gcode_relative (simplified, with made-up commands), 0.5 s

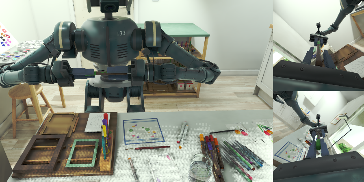R 384 -46 298, 0 100 1, 57 -1 82, 15. L 385 28 297, 0 -100 0, -56 0 -83, 34. Base. Camera 1084 92 601, -88 4 -48, 4 100 0

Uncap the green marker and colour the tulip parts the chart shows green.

T1 G91 G1 X0.0 Y0.0 Z0.0 A0.0 B0.0 C0.0 S0.5
T2 G91 G1 X-0.1 Y0.5 Z0.2 A0.5 B0.1 C0.0 S0.0
